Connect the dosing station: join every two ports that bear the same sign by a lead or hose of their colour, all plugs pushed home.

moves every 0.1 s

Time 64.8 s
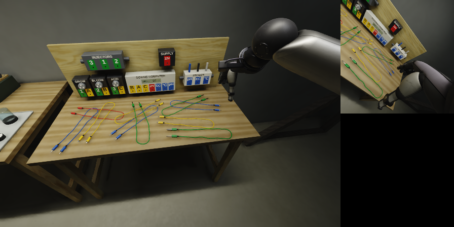C544 R546565346500600500499500600081t513490603i518589604m503590605r489590602e589537263 E500544

R499499499
Rm500499500
Ri498500500m500484499r500491501
Ri496500500m500463488r500464495
Ri496500500m501454468r502447472
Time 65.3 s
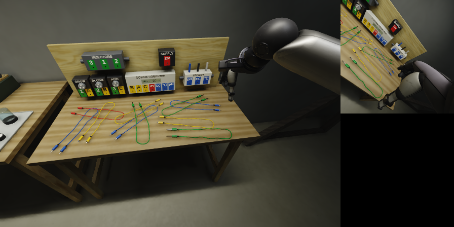C544 R546565346500600500499500600072t513490603i515589604m503560598r489564601e589537263 E500544

Rm502466464r502458456
Rm501485474r502482465
Rr501497483
Rm500499494r500499494
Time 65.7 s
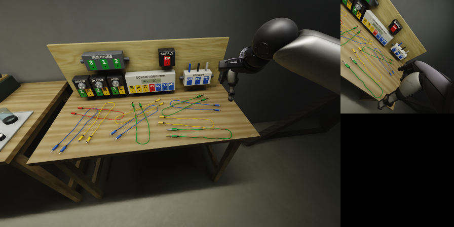C544 R546565346500600500499500600060t513489603i513588604m505536566r492533560e589537263 E500544

Rr500500495
B501503499
B502511497
B504522495
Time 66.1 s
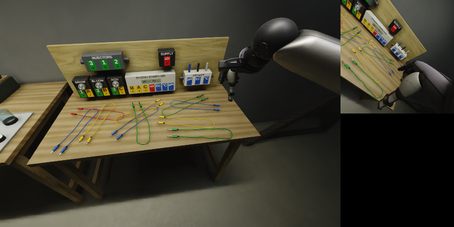C544 R545565346499600500499500600060t513489603i513588604m505536563r492533555e589537263 E500544

B506534492
B508544490
B509553488
B510559486
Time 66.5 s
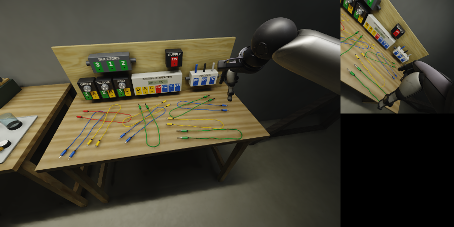C544 R545565346500600500499500600060t513489603i513588604m505536563r492533555e591536263 E500544

R499500500 B511564485
B512567484
B513568484
B513566484
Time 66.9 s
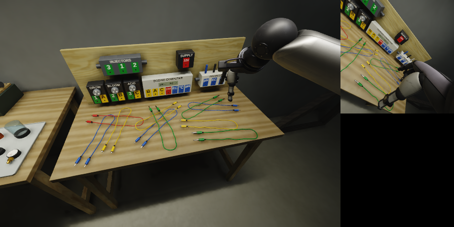C544 R545565346500600500499500600060t513489603i513588604m505536563r492533555e593537263 E500544

B512563485
B510558486
B509551488
B507542490
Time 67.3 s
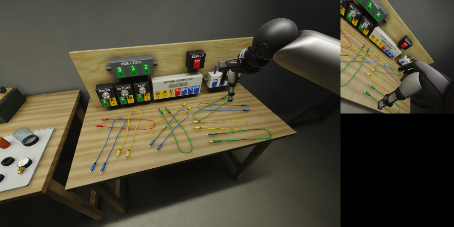C544 R546565346500600500499500600060t513489603i513588604m505536563r492533555e592537263 E500544

B505532493
B503522495
B502510497
hold
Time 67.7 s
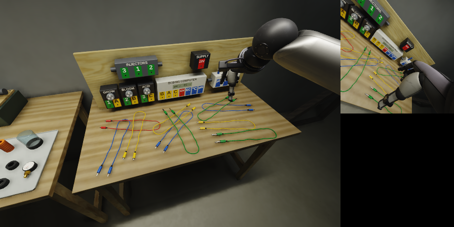C544 R546565346500600500499500600060t513489603i513588604m505536563r492533555e590537263 E500544

hold
hold
hold
hold
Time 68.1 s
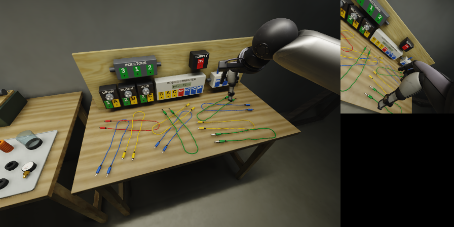C544 R546565346500600500499500600060t513489603i513588604m505536563r492533555e589537263 E500544

hold
hold
hold
E488504
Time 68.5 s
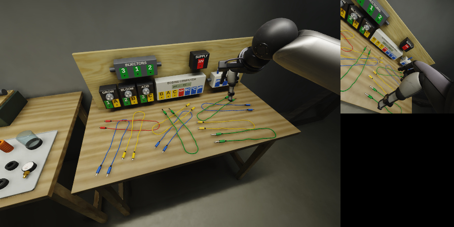C544 R545565346500600500499500600060t513489603i513588604m505536563r492533555e589537263 E500544

E468512
E452518
E453517
hold
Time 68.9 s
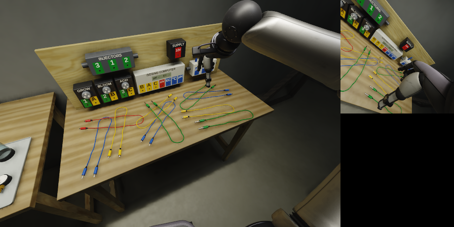C547 R525564353500600500482500598060t513489603i513588604m505536563r492533555e582535278 E490547

hold
hold
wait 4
R498500500
R496503501
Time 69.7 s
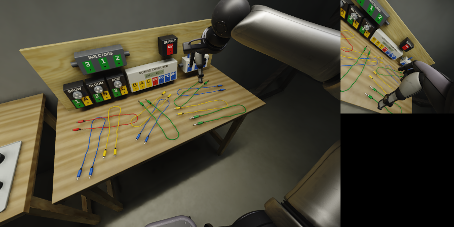C548 R521564354500600500479500598060t513489603i513588604m505536563r492533555e580535281 E488548

R491510505501499500500e495497502
R485520510502499501500e491495504
R478531514503498501500e486492506
R474542516503497502500e482491509
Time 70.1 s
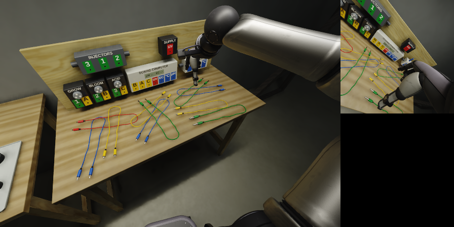C548 R517569357499600502478498597060t513489603i513588604m505536563r492533555e578534282 E488548

R472552516503496503500e478490510
R473560514503495504500e474490511
R476566510502494505500e470489512
R481570504501493506500e467489512
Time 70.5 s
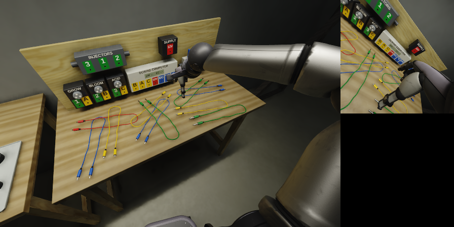C548 R508589362495600504473494596060t513489603i513588604m505536563r492533555e569530286 E488548

R488570498500493508500e465490511
R496568491498493509500e464491510
R504561485496493509500e463493509
R510553481494494509500e463494508
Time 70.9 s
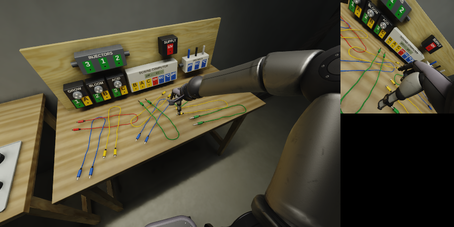C548 R505612360486599501466494594060t513489603i513588604m505536563r492533555e557527290 E488548

R515543478494495509500e464495507
R518533476493496509500e467496505
R519523477493497509500e470497504
R518515479494498508500e474499503
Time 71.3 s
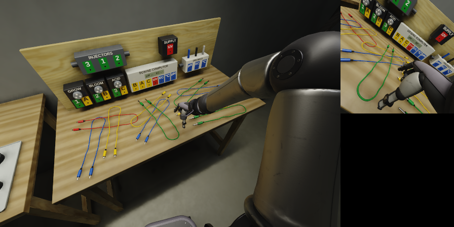C548 R511625353476597493461497592060t513489603i513588604m505536563r492533555e546526292 E488548

R515509481494498507500e478499502
R511504485495499505500e483500501
R507501490e488500500
R504500494498500502500e494500500
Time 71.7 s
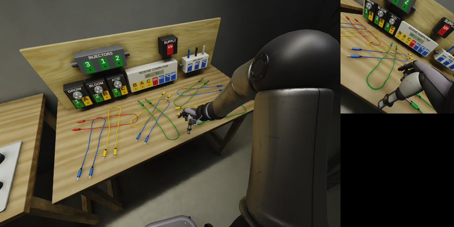C548 R515627347469594487460500592060t513489603i513588604m505536563r492533555e539525292 E488548

hold
hold
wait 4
R498499499
hold
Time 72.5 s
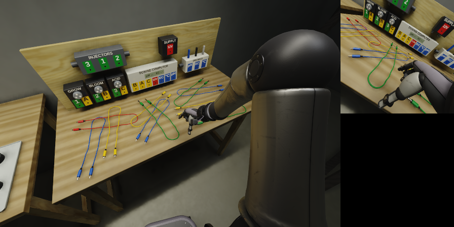C548 R516627347468594486460500592060t513489603i513588604m505536563r492533555e539525292 E488548

hold
hold
R493510496t500502501i499498501
R487521492t500508501i499492499
R481531489t500511497i500488494
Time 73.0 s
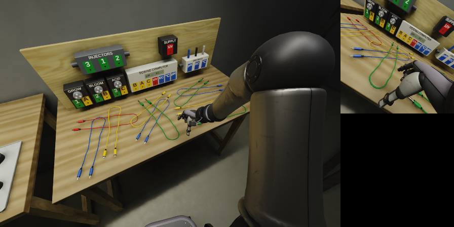C548 R514630346468594486460500592056t513492604i513584605m505536563r492533555e538527294 E488548

R480534488501500499500t500511494i500487488
R481533488i500490488
R483531490i501490493
R488525493t496495494i501490497
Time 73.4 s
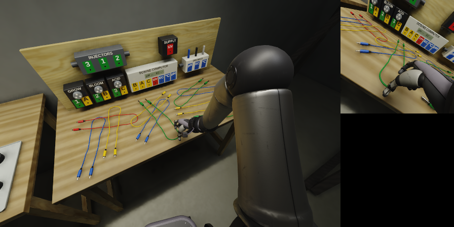C548 R508642342469594487460500592031t513508606i513567592m505536563r492533555e534533299 E488548

R493521496t499497489i501494499
R497517498t499501488i500495500
R499516499t500509491i500496500
R499511499t501511495
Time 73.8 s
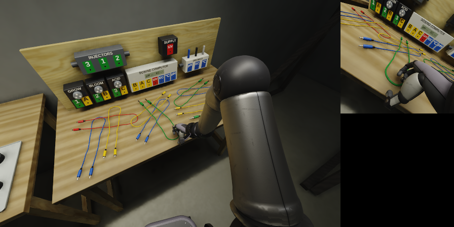C548 R506648341469594487460500592026t513509593i514559592m505536563r492533555e531538302 E488548

Rt501510498
Rt500504499i500499500
hold
Rt500501500
Rt501504500
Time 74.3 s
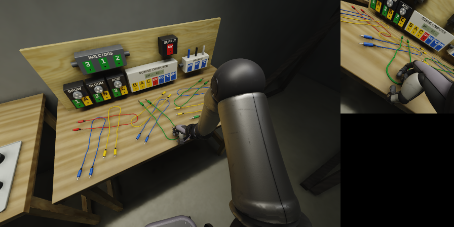C548 R506650341469594487460500592016t513518590i514558592m505536563r492533555e530540303 E488548

R500500499t500502500i500496499m500500499
R500501499i500499500
R500503499t501504499i501496499m500500498r500501499
R499503500t501501500i500501500m500501500r500501500
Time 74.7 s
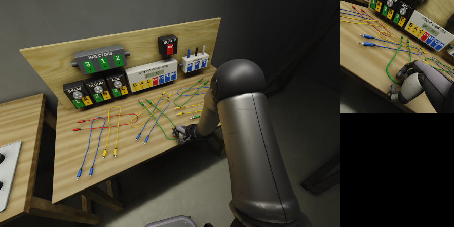C548 R506650341469594487460500592012t514521590i515556591m505536562r491534555e530540304 E488548

R499504500
R499504500r500500501
R499504499
R499503499
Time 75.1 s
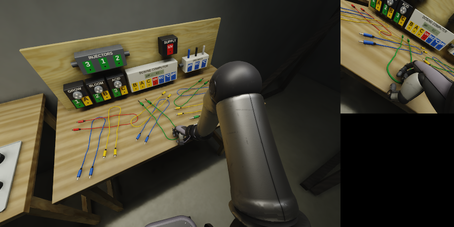C548 R506652342469594487460500592013t515521590i515557591m505537562r492534556e530542304 E488548

R499503499
hold
R499499500t499500501
R499499499
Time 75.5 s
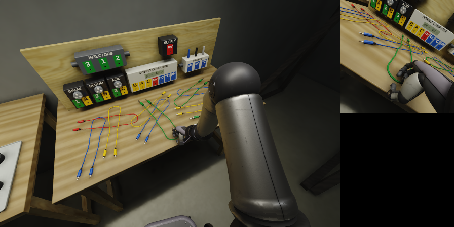C548 R506652342469594487460499592013t515522590i515557591m505537562r492534556e530542305 E488548

Ri500501501
R500500499
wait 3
R500501500499500500500t500504500i500495500
Rt500505500
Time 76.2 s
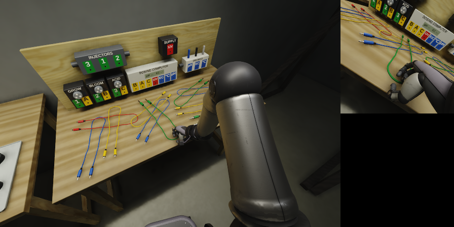C548 R506652342469594487460500592013t514522591i515557592m505537562r492534556e530542304 E488548

Ri500495500
R499501499i501495500
Ri501495500
Rt500502500i501495500
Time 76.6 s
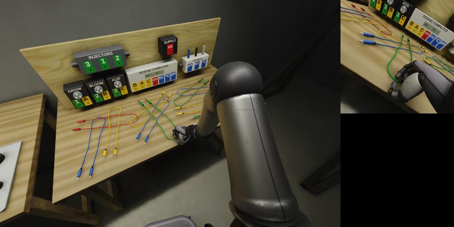C548 R506652342469594486460500592004t515527590i516550592m505537562r492534556e531542305 E488548

Rt500502500i500495500
Rt500502500i500495500
Rt500503500i500495500
Rt500504500i501495499
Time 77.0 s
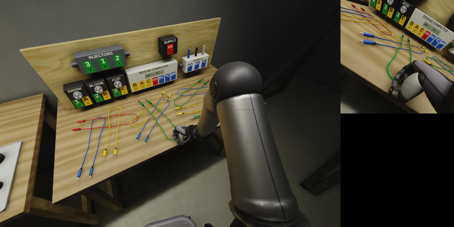C548 R506652342469594486460500592000t515529590i516545592m505537562r492534556e531542304 E488548

Rt500504500i501495499
Rt500504500
Rt500501500i500498499
Rt500505497i501494496m500500499r500500498
Rt501509495i502491493m500500497
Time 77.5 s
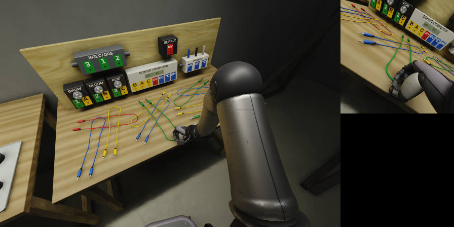C548 R506652342469594486460500592000t515530590i516543592m505537562r492534555e531542305 E488548

Rt501510495i502490493r500500497
Rm500500497
Rm500500497r500500498
Rr500500498
R499498500m500500497r500500498
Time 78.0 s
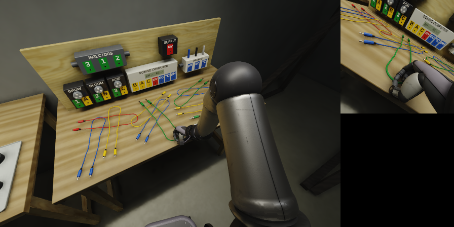C548 R506652341469594486460500592000t515531590i516543592m505537557r492534552e531542305 E488548

R499495500r500500498
R499490500m500500498r500500498
R500487499t500507497i501493496m500500498r500501498
Rt500505498i501495497r500501498
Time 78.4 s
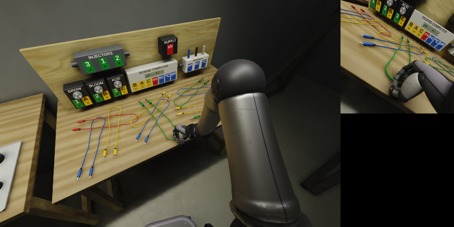C548 R506650341469594486460500592000t516531590i517543592m505537554r492534549e531540303 E488548

R500494499m500501499
Rr500501499
hold
hold
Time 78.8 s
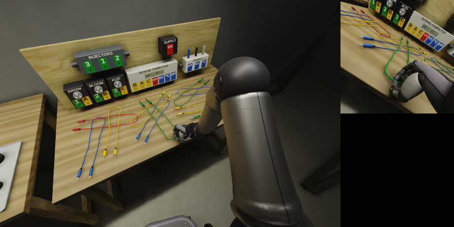C548 R506649341469594486460500592000t515531591i516543592m505538553r492536548e532539303 E488548

hold
Re520501502
Re540502502
Re553505501
Re553509500
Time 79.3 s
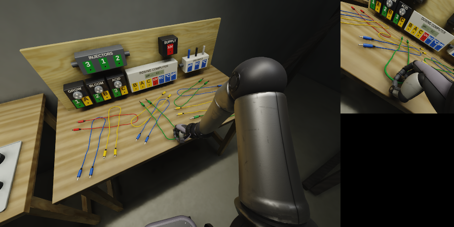C548 R506649341469594486460500592000t515531591i516543592m505538553r491536547e541539303 E488548

Re549512498
Re542514498
Re537514497
Re531513497
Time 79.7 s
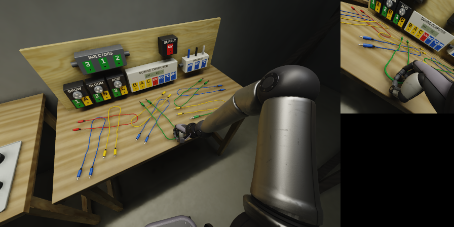C548 R506649341469594486460500592000t515531591i516543592m505538553r491536547e556543303 E488548

Re526513497
Re522512497
Re519511497
Re518511497
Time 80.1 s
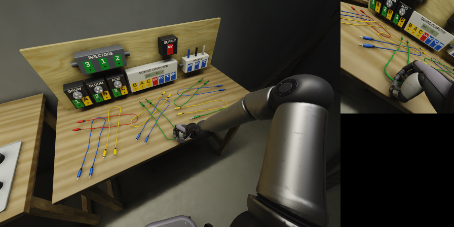C548 R506649341469594486460500592000t515531591i516543592m505538553r492536547e564547302 E488548

Re516511497
Re515510497
Re513510497
Re513510497
